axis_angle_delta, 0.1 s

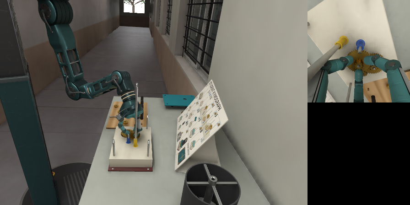R 285 -331 83, 6 -3 -100, -12 99 -3, 27, tips 0 -22 152, 18 11 152, -19 11 153. Base. Camera -30 -979 586, 48 76 -44, 86 -51 6

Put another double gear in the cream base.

position: 0.1 0.1 0.8; gripper: 2.1; thumb: 0.0 0.5 -0.2; index: -0.4 -0.2 -0.2; middle: 0.6 -0.3 -0.3
base: 0.0 0.0 0.0
